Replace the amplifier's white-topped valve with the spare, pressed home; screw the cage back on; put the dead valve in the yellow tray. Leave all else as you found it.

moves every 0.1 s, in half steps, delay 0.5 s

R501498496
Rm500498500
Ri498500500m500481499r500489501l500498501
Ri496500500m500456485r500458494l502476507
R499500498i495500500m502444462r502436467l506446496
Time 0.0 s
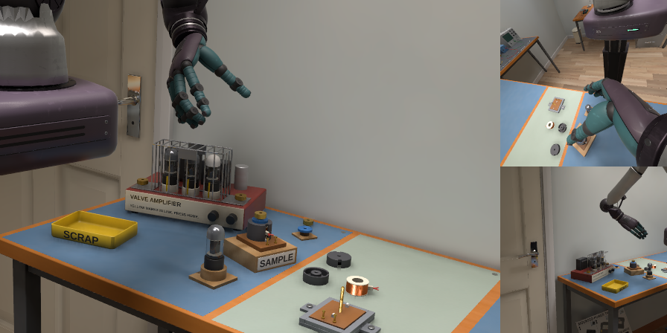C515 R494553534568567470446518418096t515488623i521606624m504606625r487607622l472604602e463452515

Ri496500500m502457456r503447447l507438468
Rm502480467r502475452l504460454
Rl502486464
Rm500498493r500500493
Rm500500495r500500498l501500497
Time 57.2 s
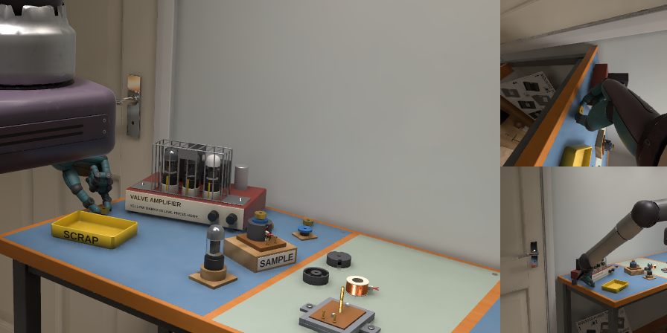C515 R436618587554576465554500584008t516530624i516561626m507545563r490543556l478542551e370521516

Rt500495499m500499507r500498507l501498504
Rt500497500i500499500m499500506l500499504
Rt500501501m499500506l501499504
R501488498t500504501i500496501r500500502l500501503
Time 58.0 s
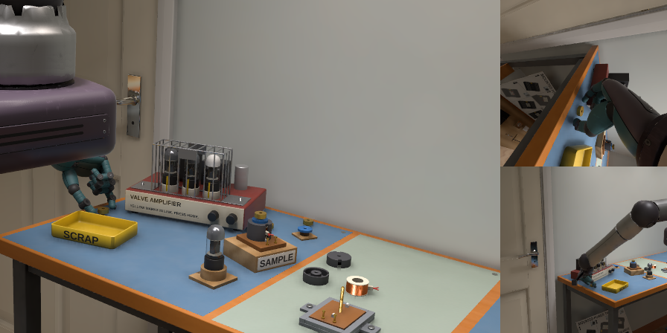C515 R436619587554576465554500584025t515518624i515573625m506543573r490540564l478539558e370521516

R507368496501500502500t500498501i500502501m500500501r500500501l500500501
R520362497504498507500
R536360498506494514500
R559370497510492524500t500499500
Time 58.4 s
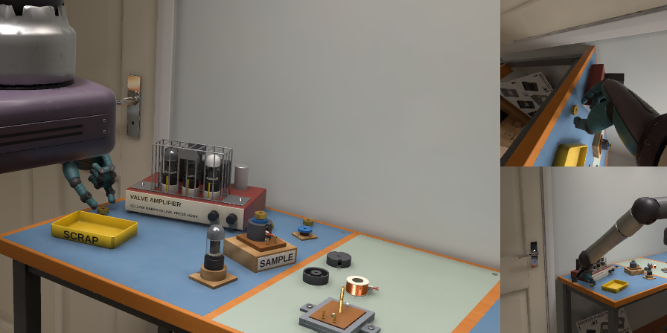C515 R436611588554576465554500584015t515525624i515568625m506544573r490540566l479539559e369515515

R582388497514488531500
R597412498518486539500
R605434498519484541500
R602452499519484541500
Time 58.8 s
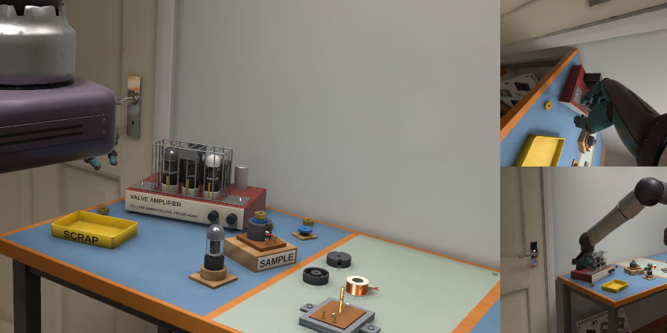C515 R438589588552579467553501585018t515524625i515570626m506543574r490540567l479539560e369496513

R599466498520484539500
R592472500518486537500
R584478500517488532500
R577480500516488530500
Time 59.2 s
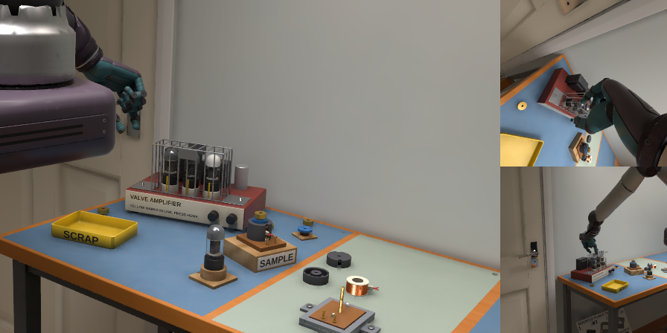C515 R452574588537590478546503589018t515523625i515570626m506544574r490540567l479539560e385469516

R569490500517490528500
R565504499515490527500
R554520500512492522500
R538532499508494515500
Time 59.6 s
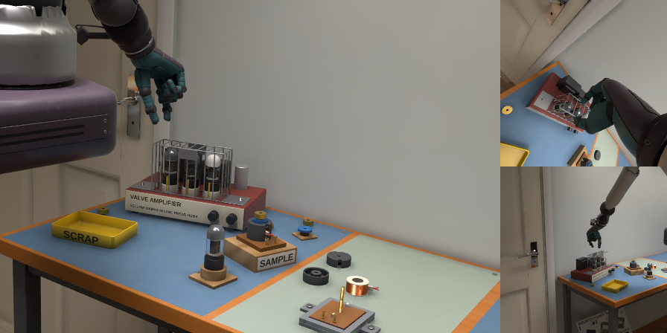C515 R467570588518598489538503593018t515523625i515570626m506544574r490540567l479539560e418451519

R521536500505498510500
R507534498
R503524497
hold
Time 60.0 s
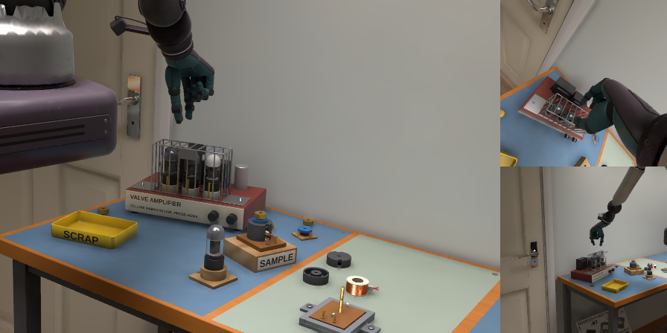C515 R477571589504600498532501595018t515523625i515570626m506544574r490540567l479539560e450447515

hold
hold
hold
hold
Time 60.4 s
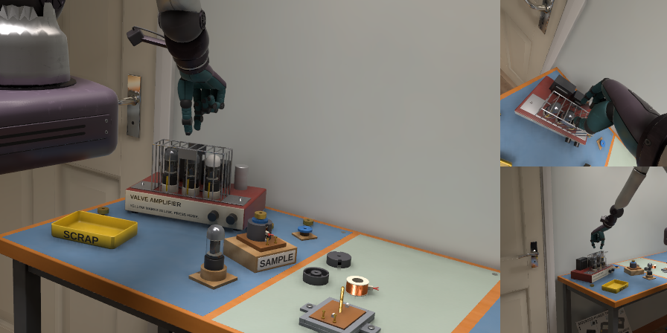C515 R479576589500600500531500595018t515523625i515570626m506544574r490540567l479539560e459451515

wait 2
Rt500499500i500502500m500500501
Rt500492501i501509501m500499509
Rt500483502i501521502m499512533
Rt500472500i505527500m498541547
Rt500472498i507524498m499555541
Ri506516497m501551520
Rt500490498i504509498m502526504
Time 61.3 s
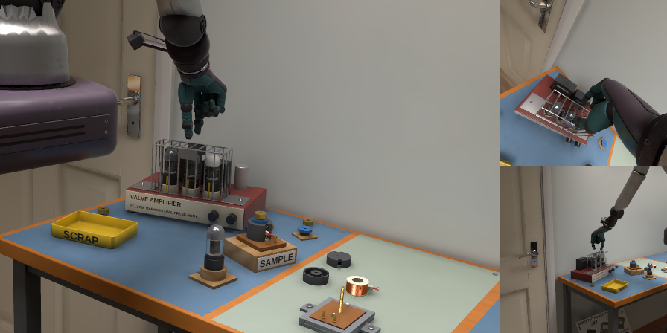C515 R479577589500600500531500595019t515523625i516571626m506543575r490540567l479539560e459451516

Rm502513499
hold
Rm500504499
R501504498t500512501i500486501m500489499
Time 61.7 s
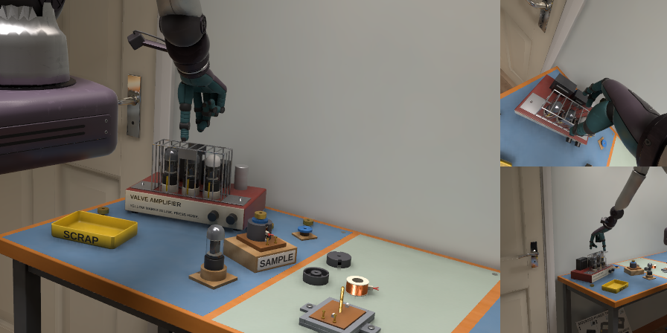C515 R479577589500600500531500595085t515493625i521600626m504586625r490540567l479539560e459451516

R501514496t500517501i500485501
R501524496i500486500m500488500
R503528497t500502500i500501500m500498500
R501530496t500507500i500496500m500494500r500500498l500500499
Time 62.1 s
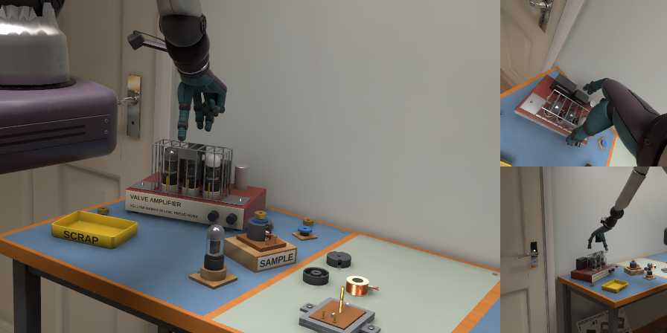C515 R479577589500600500531500595096t515488623i524606624m507606626r490540567l479539560e459451516

R501526496501500498500t500503500m500495500r500500499
R501524496i500496500
R501522496t500503500
R501516496t500500501i500499500m500498500
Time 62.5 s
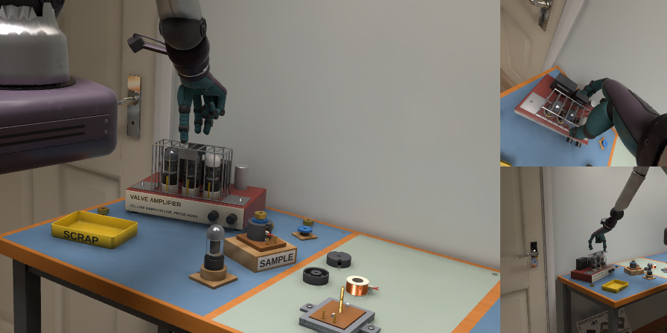C515 R479580589500600500531500595073t515504624i524591625m506593625r490540567l479539560e460453518

R501510498t500500501
Rt500499500
hold
hold
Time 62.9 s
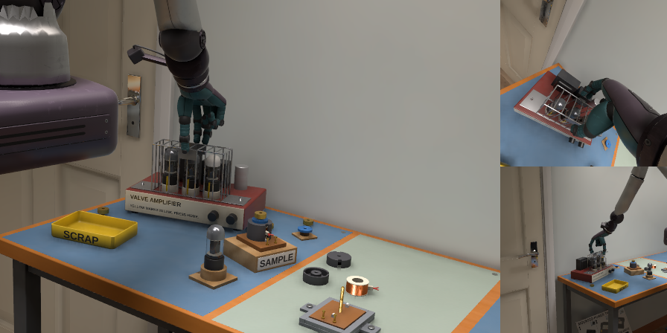C515 R479584589500600500531500595067t515507624i524588625m506589625r490540565l478539559e459456520

hold
Rt500504500i500495500m500495500
Rt500505500
Ri500495500m500495500
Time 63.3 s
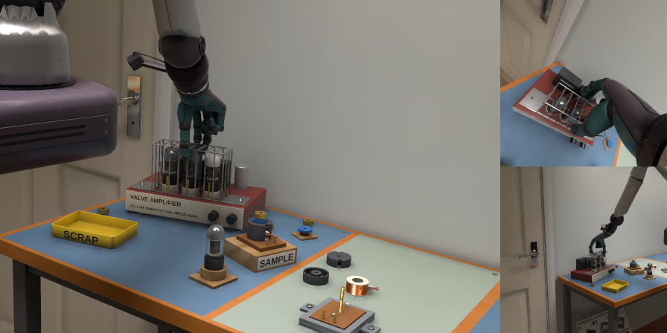C515 R480586589501600500531500595065t515507624i524587625m506587625r490540566l478539559e460457521

Rt500504500i500495500m500495500
Rt500499500i500495500m500495500
Ri500495500m500495500
Ri500495500m500495500
Ri500495500m500495500
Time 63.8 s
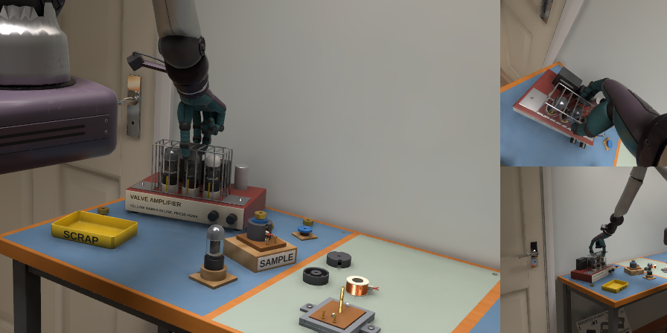C515 R480586589500600500531500595057t515510624i524582625m506582625r490540566l478539559e460457521

Ri500495500m500495500
Rt500503500i500499500m500499500
Rt500510499i500498499m500498499r500500499l501500499
Rt501517499i499495499m500496499r500500497l501501497
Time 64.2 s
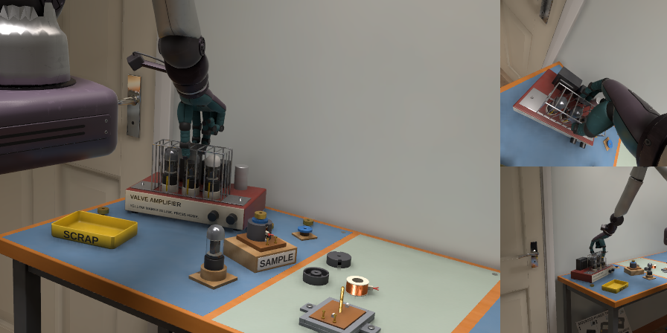C515 R480586589501600500531500595051t515510624i524576625m506576625r490540566l478539559e460457521

R499496496t501517498i499493499m500493498
R501486496t501517498i499490499m500491498r500500497
R501474496499500502500r500500497l501500498
R501452496l500500498
R501436496r500500497l500500498
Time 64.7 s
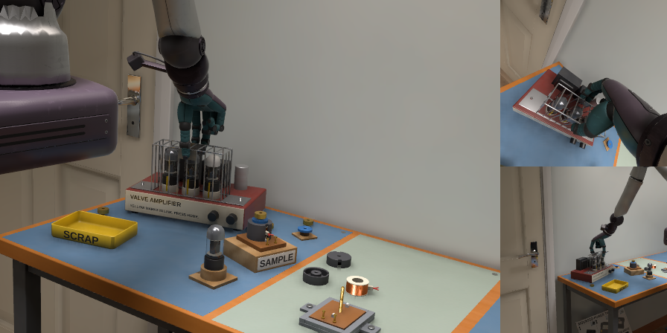C515 R480586589500600500531500595048t515511624i524575625m506575625r490540565l479539558e460457521

R501414496r500501497l500500498
R501406498
R501408498t501517498r500501498l500501498
R501420496
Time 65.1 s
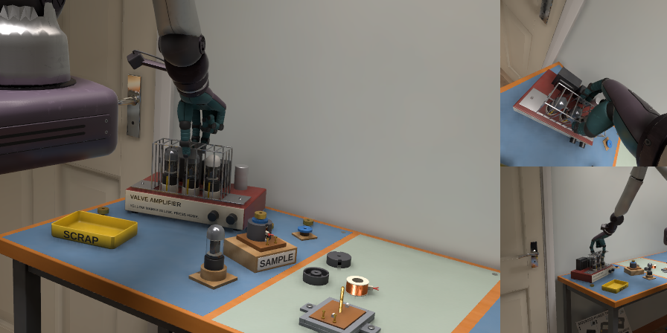C515 R479584589500600500531500595047t515512624i524574626m507575625r490540561l479540555e460455519

R501440496r500501498
R499458498
R501476498l500501499
R501486498
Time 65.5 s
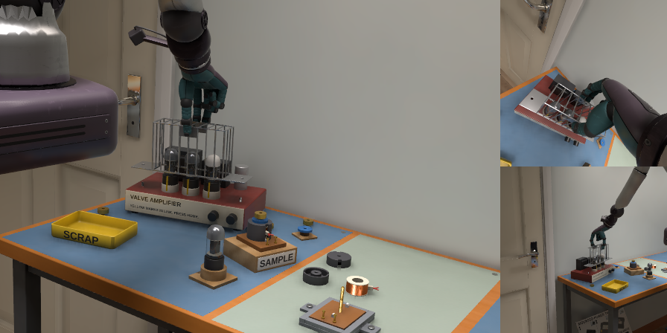C515 R480571589500600500531500595047t515512624i524574626m507574625r490541558l479540553e458447511

Rr499501499
hold
hold
hold
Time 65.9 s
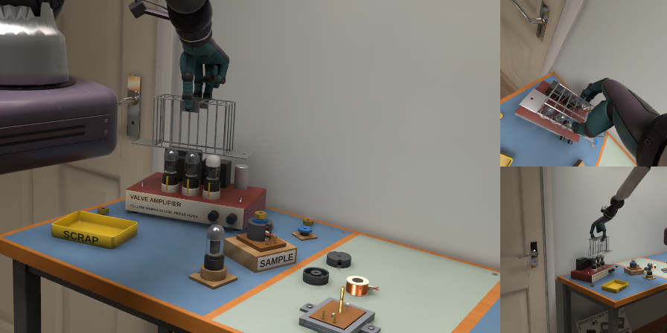C515 R480562589500600500531500595047t515512624i524574626m507574625r490542557l478541552e458443506

hold
R496494480
R489492459
R481496432
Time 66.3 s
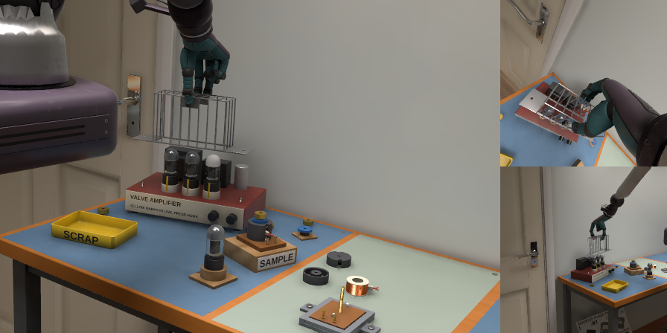C515 R480561589500600500531500595047t515512624i524574626m507574625r490542556l478542551e458442506

R476508412
R477538410
R482568420499500502500
R491602441
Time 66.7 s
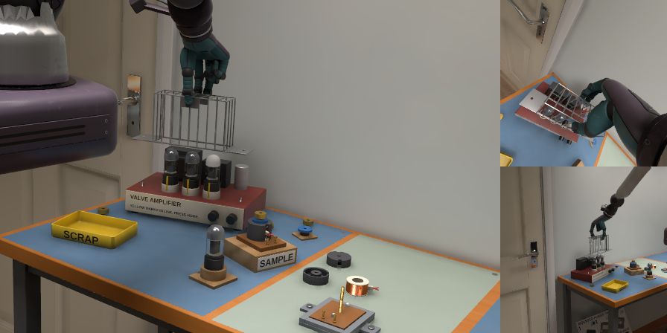C515 R479561588500600500531500595047t515512624i524574626m507574625r489543556l478542551e457441505

R499622460
R502628473499500502500
R503620482501500502500
R502600488
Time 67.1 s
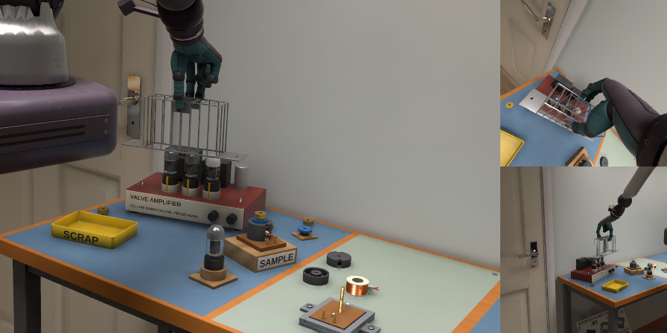C515 R476564575500600500531500595047t515512624i524574626m507574625r489543556l478542551e456439502

R501580490
R500556494
R499538496
hold
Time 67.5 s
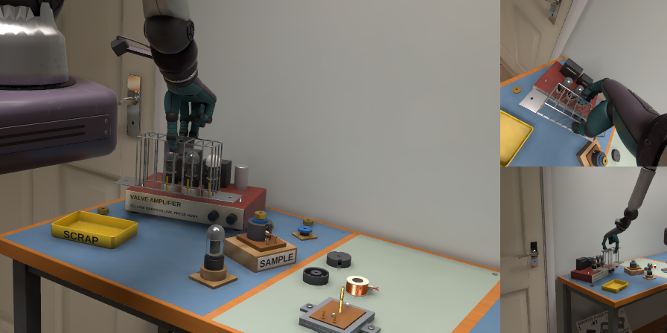C515 R475584569498600499531501595047t515512624i524574626m507574625r489543556l478542551e462451514

R501508498
hold
hold
hold
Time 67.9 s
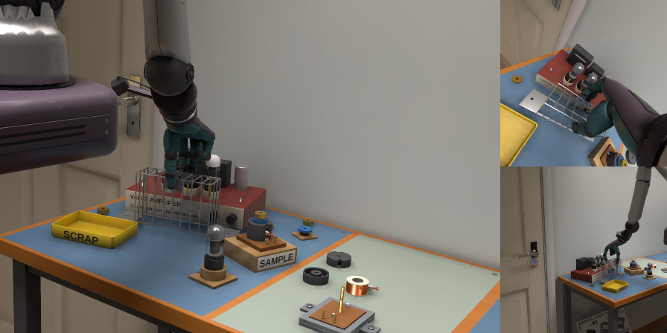C515 R475597568498600500531501595047t515512624i524574626m507574625r489543556l478542551e465460521

R501498498
hold
hold
hold
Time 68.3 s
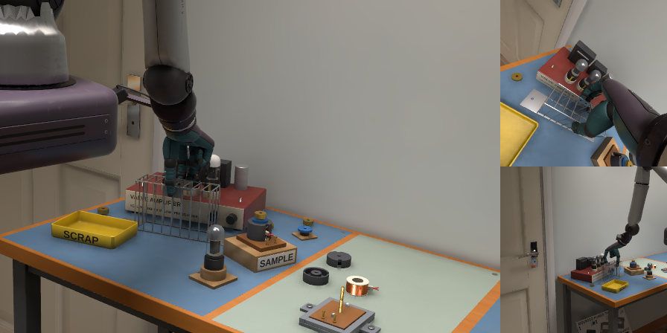C515 R475599568498600500531500595047t515512624i524574626m507574625r489543556l478542551e465461522

Rt500511499i500495499m500495499
R501500496t500502500i500499500m500499500
Rt500498500i500502500m500502500
Rt500496500i500504500m500504500
Rt500493500i500512500m500511500r500499501l500499501
R499500498t500491500i500514500m500513500r501497503l500500503
Rt500497500i500510500m500510500r500498506l500499504
Rt500501500l501497504
Rr500500503l501498505
Rr500500502
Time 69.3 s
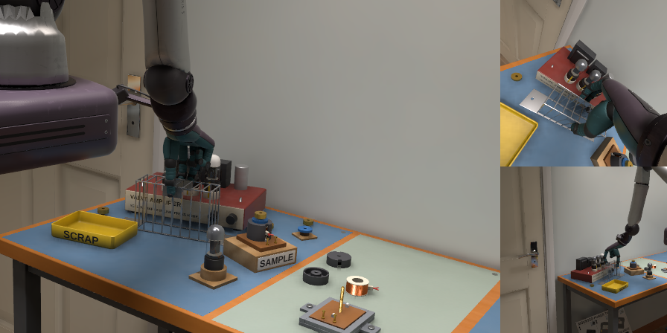C515 R475599568498600500531501595056t515507624i524579626m507579625r489542556l478542551e465461522

R501492496r500500502
R501476496r500500502l501500502
R501458496r500500502
R501444498501500498500r500500502
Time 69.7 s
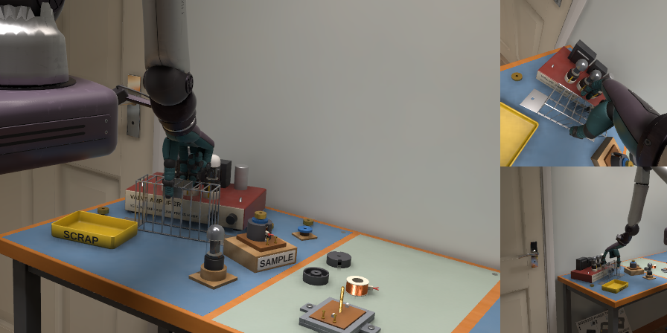C515 R475599568498600500531501595069t515504624i524589626m507588625r490540561l478539556e465461522

R501442496499500496500r500500502
R501454496497500491500
R501466496494500486500i500499500
R501470496492500477500
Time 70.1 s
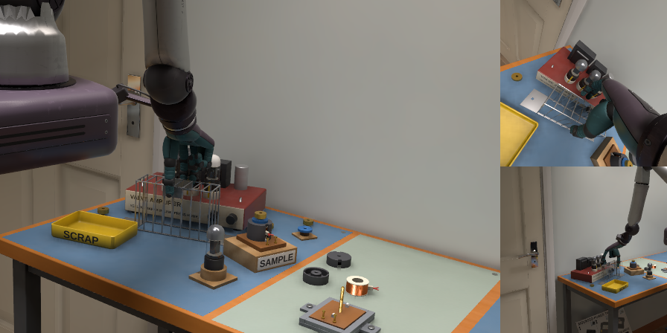C515 R475597568498600500531501595068t515505624i524589626m507588625r490540564l479539559e465459520

R504468499491500468500
R510468503489500459500
R513468512487500454500
R517474520485500452500
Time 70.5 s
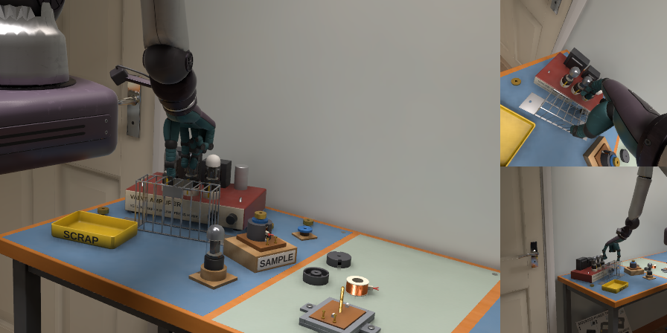C515 R475589567501600499531501595068t515505624i524589626m507588625r490540566l479539560e458452517

R518478530485500452500
R522484538486500450500
R524488545488500450500
R526494552487500452500
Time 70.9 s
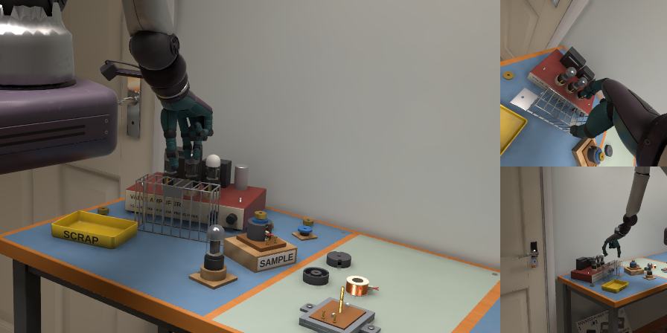C515 R477584567519598493531501595068t515505624i524588626m507588625r490540566l479539560e436451521

R525498556488498455500
R521502554489498461500
R518506545491498468500
R515508534495500475500
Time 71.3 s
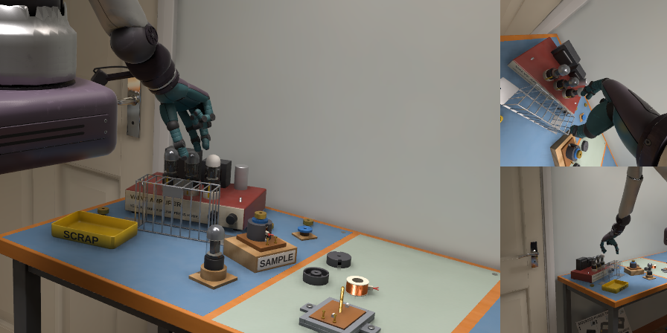C515 R482581572544589484532501595068t515505624i524588626m507588625r490540566l479539560e405465526

R512516522497500482500
R509532513
R504544507
R502546501499500498500
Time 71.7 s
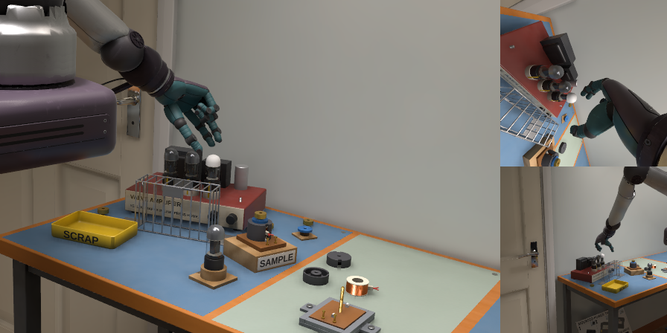C515 R486580581563574478531501595068t515505624i524588626m507588625r490540566l479539560e386490527

R502534499
R501520498
hold
hold
